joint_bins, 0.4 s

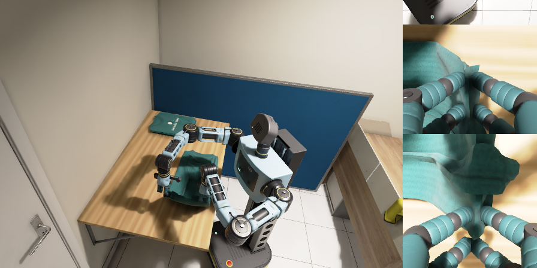R joints 94 24 -87 75 93 -96 -7, 544 -102 174, 0 0 -100, 52 86 0, 2, tips 19 -3 130, 19 16 131, -19 6 132, -19 -3 132. L joints 90 23 -80 115 -86 99 151, 353 15 173, 0 1 -100, 52 85 1, 2, tips 19 8 131, 19 -11 131, -19 -10 131, -19 10 131. Torso joints 634. Base. Camera 732 730 1259, -32 -71 -62, -93 35 8

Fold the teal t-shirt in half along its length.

131 132 128 133 130 126 129 0 128 128 128 128 128 128 128 128 128 128 128 128 135 124 126 127 134 126 131 0 128 128 128 128 128 128 128 128 128 128 128 128 129 128 128 128
